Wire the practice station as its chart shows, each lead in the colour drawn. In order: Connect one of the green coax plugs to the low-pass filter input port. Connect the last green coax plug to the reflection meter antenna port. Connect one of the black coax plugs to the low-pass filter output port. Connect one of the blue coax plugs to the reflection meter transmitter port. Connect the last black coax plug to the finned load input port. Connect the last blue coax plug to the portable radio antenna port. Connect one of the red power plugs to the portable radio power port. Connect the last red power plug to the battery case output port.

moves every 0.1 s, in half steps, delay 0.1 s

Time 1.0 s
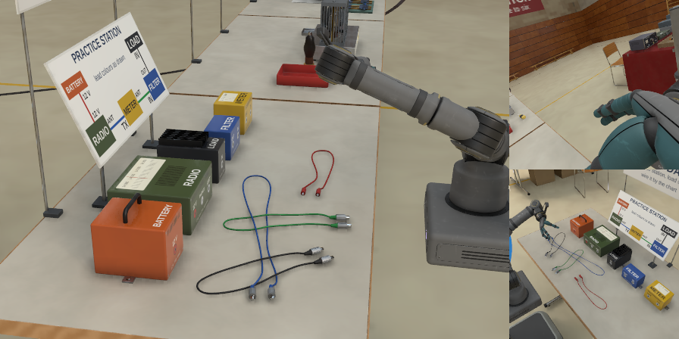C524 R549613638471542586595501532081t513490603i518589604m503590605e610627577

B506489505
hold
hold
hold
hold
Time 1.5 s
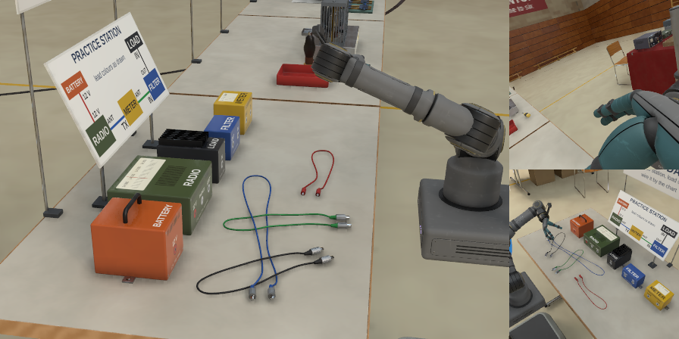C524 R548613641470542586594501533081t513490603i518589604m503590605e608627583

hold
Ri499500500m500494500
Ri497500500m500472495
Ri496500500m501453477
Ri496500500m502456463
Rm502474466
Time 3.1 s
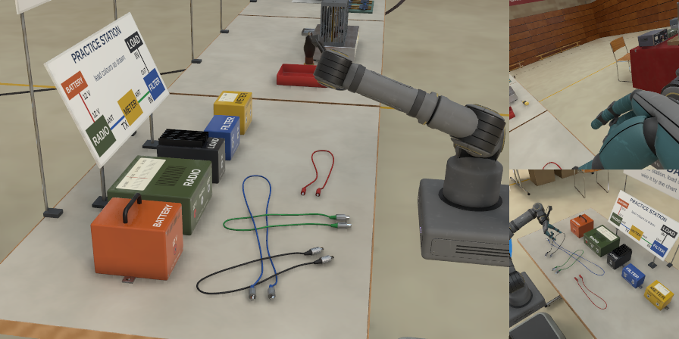C524 R547621640467551579592500539039t513504606i513573606m505537563e611627582

R497544497465474482500t500507499i500489500
R496546496463476481500t500510500i500495500
R497546497465476480500t500511500i500495500
R496546496466476478500t500503500i500495499
R494546498467474477500t501516497i502480495m500500498
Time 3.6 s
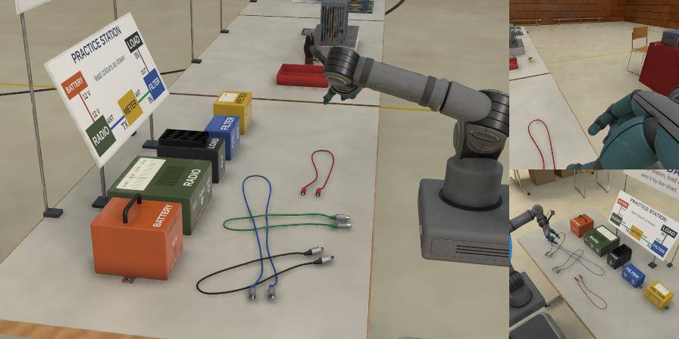C524 R547632638463575555583501555023t513514605i513562605m505537562e617620584

R494546498469474475500t500502500i500499500m501500500
R494546498470474474500t500509498i500494499
R494546498470476474500t499497501i498509502m500500501
R494546498473476473500
R494548498474476472500
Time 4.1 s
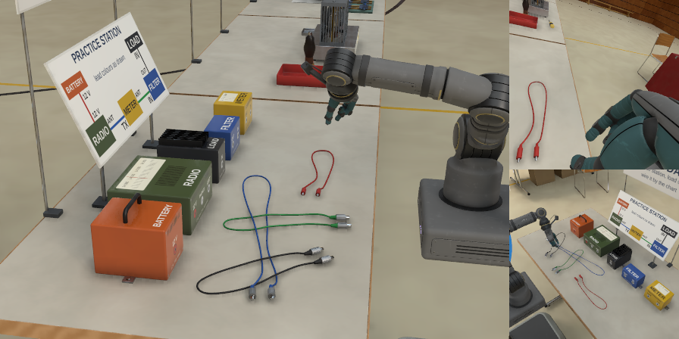C524 R546643636471591529571500571013t513521604i513556604m505537562e619613588

R493548496475476470500
R493548496474476469500i500501500
R493548496475476468500
R493548496477476469500
R493548496478476467500
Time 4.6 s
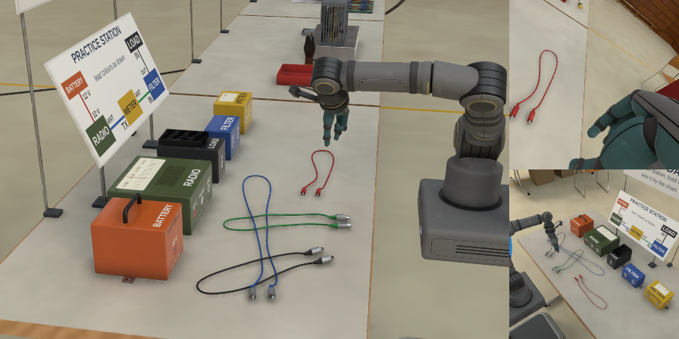C524 R545655634491599506556500583017t513519605i513560605m505537562e614609593

R491548495479476466500
R491550495481474464500
R491552495482474466500
R491550495485476466500
R491550495486476464500
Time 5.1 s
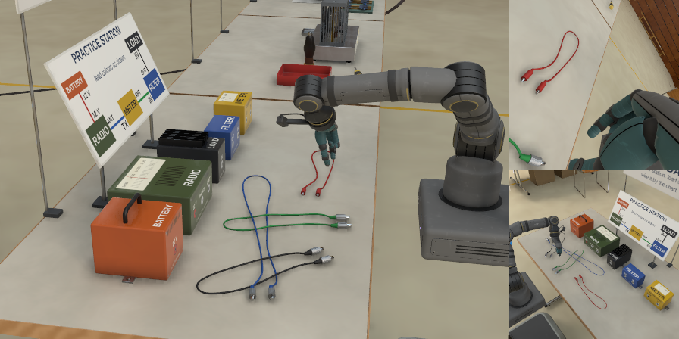C524 R544666632519598492539500592017t513518605i513560605m505537562e605610596

R490550494488476463500
R491552492488476463500
R491552492489476464500e454536507
R491552492491476462500e455540508
R491552492493476462500e457546507
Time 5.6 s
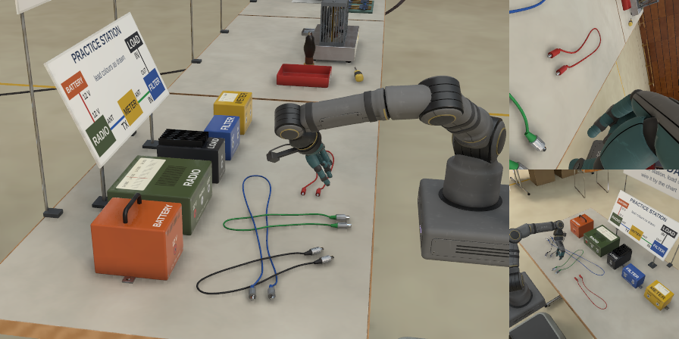C524 R543677629548587490520500598017t513518605i513560605m505537562e594618597

R492554491493476462500
R494552492496478465500
R494550492498480469500
R495540493499488480500
R498528496
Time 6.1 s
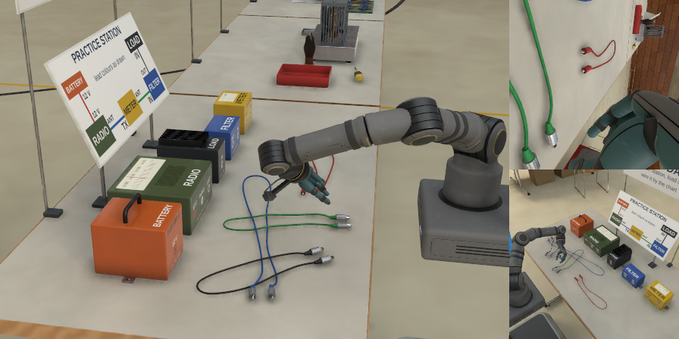C524 R542689627571570498503499600017t513518605i513560605m505537562e585629598

hold
R500504500
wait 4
R500498503
hold
hold
R506508508
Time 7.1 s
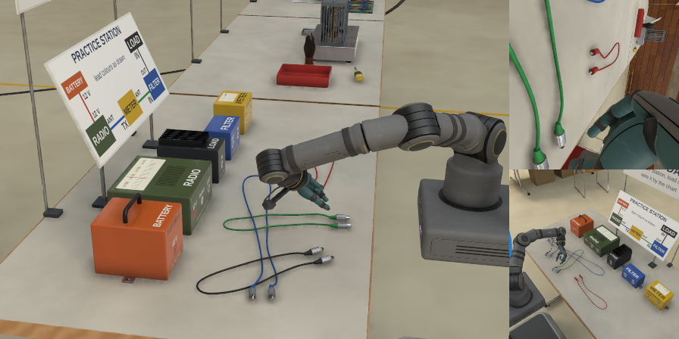C524 R542691627572569499502500600017t513518605i513560605m505537562e584632598

R515520516
R527540527500498500500
R536552535
R536554532e508498491
R530544526
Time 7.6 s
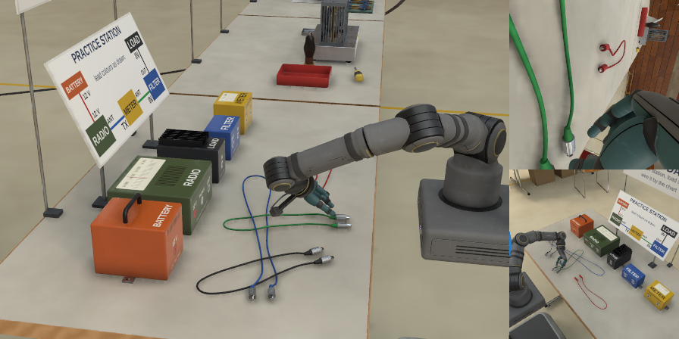C524 R547699631573569499501500600017t513518605i513560605m505537562e585633597

R521528516
R512516511
hold
hold
hold
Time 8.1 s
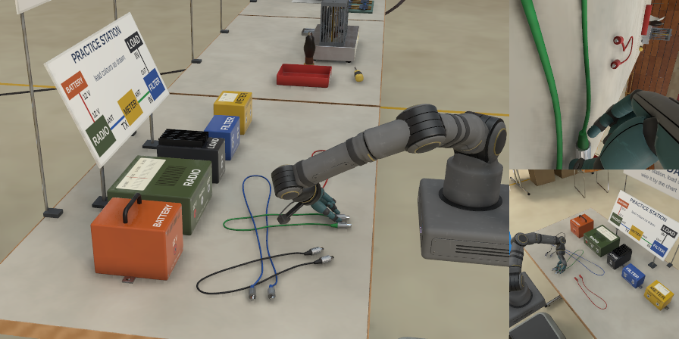C524 R550704634572569499501500600017t513518605i513560605m505537562e586632596

hold
R500502500
R499504499
R499506499
R499504499
R500506500499502499500
R501500501500500500500
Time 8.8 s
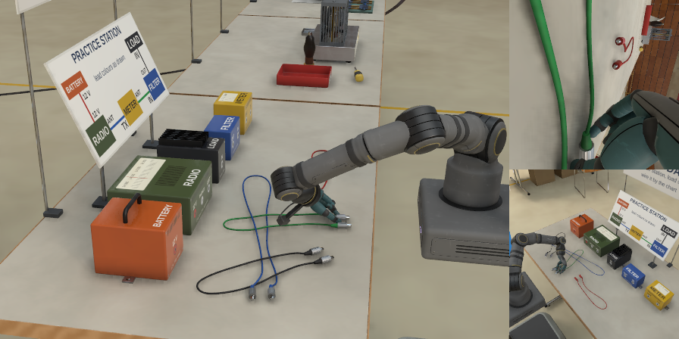C524 R550705634572569499501500600017t511519604i512561605m505537562e586633596

R501498501t502499500
hold
Rt502499500
Rt502499500
hold
Rt501503500i500498500
R501500501499502499500t500504500i500496500
hold
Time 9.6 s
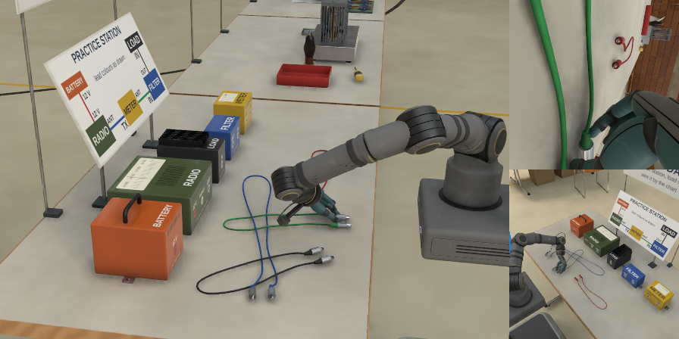C524 R550704634572569499501500600016t512519604i513560605m505537562e586633596

Rt500504500i500496500
R501500501t500504500i500496500
Ri500496500
Rt500503500i500496500
Rt501503500i501495500
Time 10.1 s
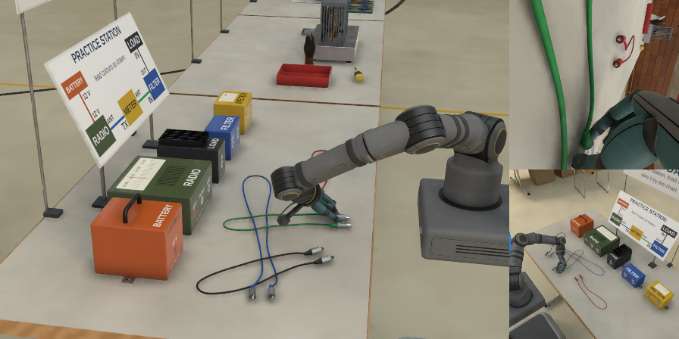C524 R550704634573569499502500600008t512525604i513555605m505537562e586633596

R500498503t501504500i501495500
R499486501i501495500
R497472500500496500500t501500500i500498499
R489454501500486500500t501509497i501490496m500500499
R479446503500474500500t501514495i502486495m500500497
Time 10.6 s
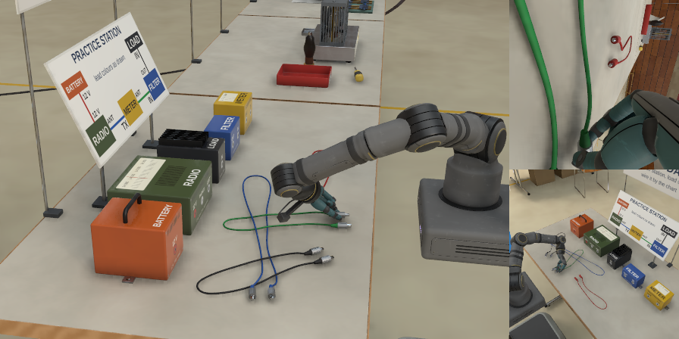C524 R550701634573569500501500600005t513526605i513551605m505537562e586632596

R461450505500466500500t501512496i502490497
R448460507500460500500m500500497
R438470509500460500500m500500497
R435474510500460500500i501489496e495498506
R435480510500460500500m500500497e492498509
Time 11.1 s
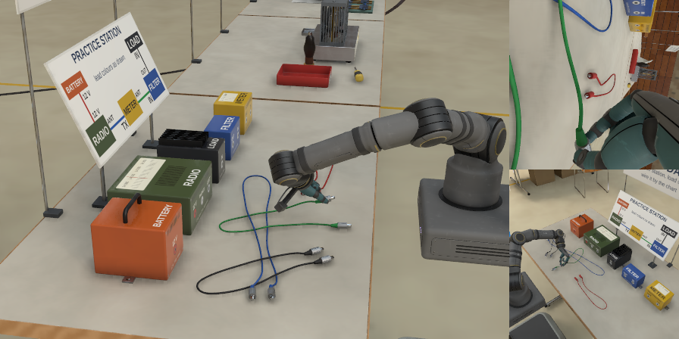C524 R540692635570569519473500596003t513528604i514551605m505537558e589629595

R440484511500464500500
R452488509500472500500
R468492506500480500500m500500498
hold
hold
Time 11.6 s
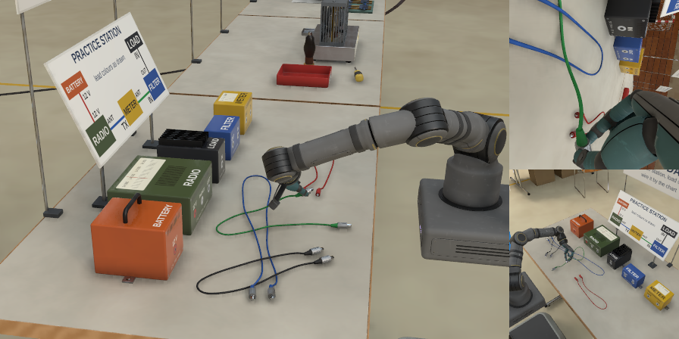C524 R529689637564568535452500588003t513528604i513550605m505537555e587629596

Rt500510497m500501498
hold
hold
B500499500
B500494500
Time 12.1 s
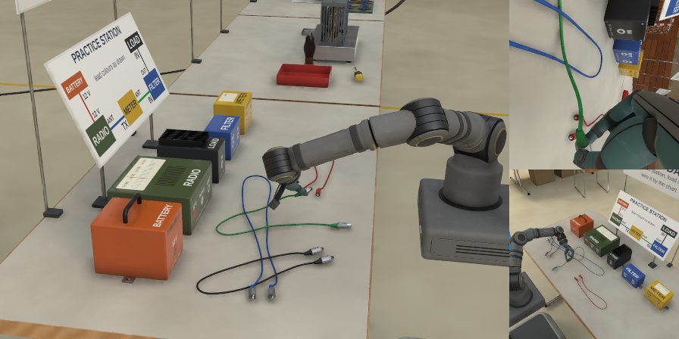C524 R528689637564568535451500587004t512528604i513550605m505538553e587629596

B500484500
B500473500
B500462500
B501453500
B501445499
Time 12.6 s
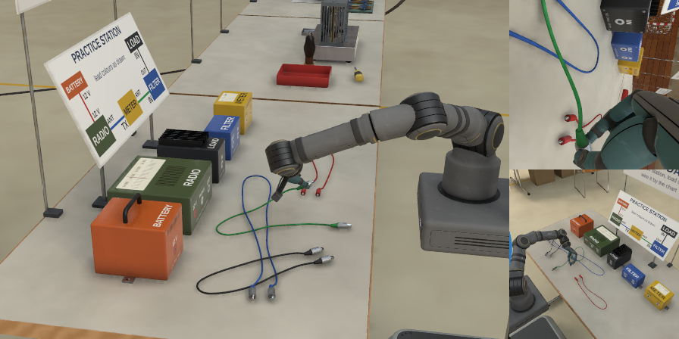C524 R531689650564568535451500587004t512528604i513550605m505538553e589629606

B501439499
B500434500
B500430500
B501428500
B501429499
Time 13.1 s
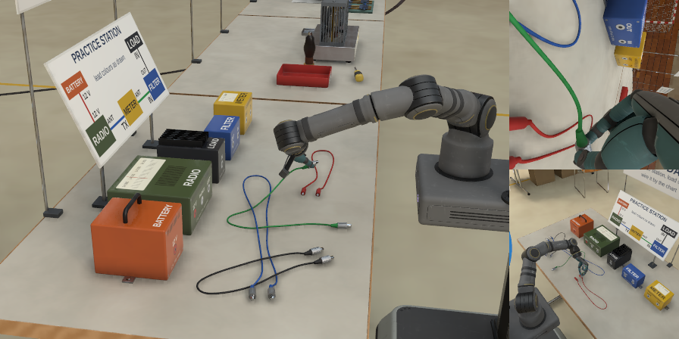C524 R536689683564569535451500587004t512528604i513550605m505538553e594629638

B501431500
B500435500
B500441500
B500448499
B501457499
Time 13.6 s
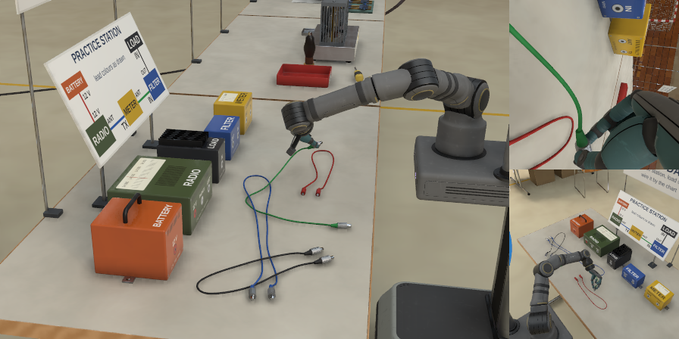C524 R542689716564569535452500587004t512528604i513550605m505538553e600629672

B501466500
B500477500
B500488500
hold
hold
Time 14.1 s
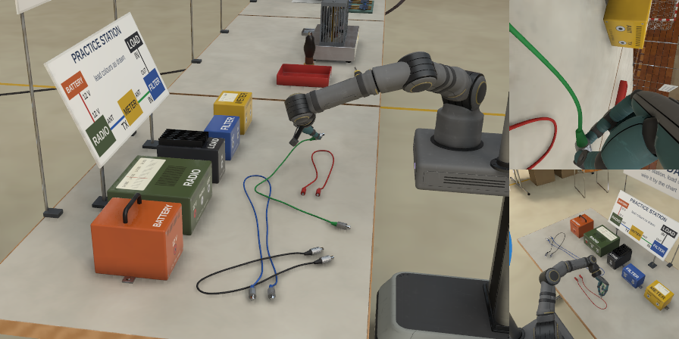C524 R544689729564569535452500588004t512528604i513550605m505538553e602629687

hold
Rt502511497i502490497
hold
hold
hold
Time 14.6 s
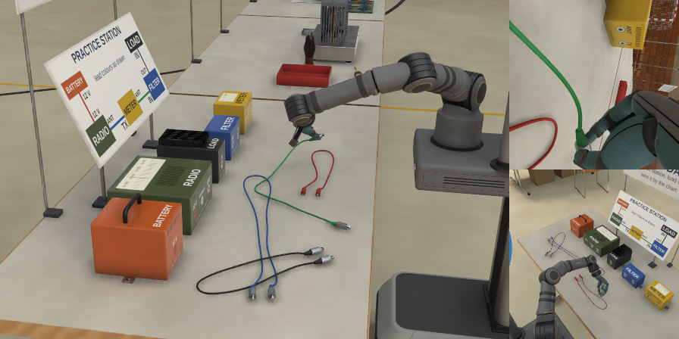C524 R544689729564569535452500588004t513528604i514551605m505538553e602629687

R515500508
R529500512501496499500
R536500513502484494500
R536500513505472491500
R532502515508462488500
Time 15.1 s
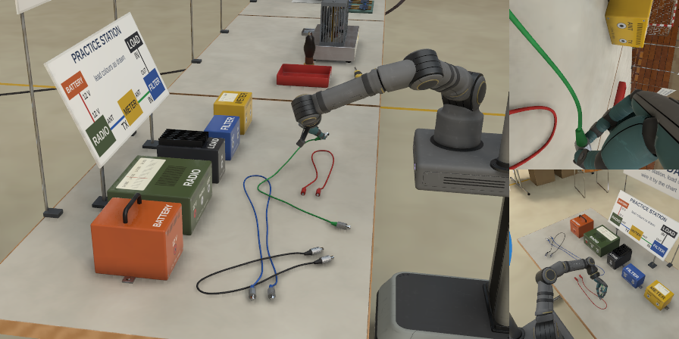C524 R548689730563567539447500585004t513528604i514551605m505538553e606627685

R529504518509458490500
R516504522509456490500
R499506523511456491500e532486488
R481506521511456491500e519496490
R473506516511456491500
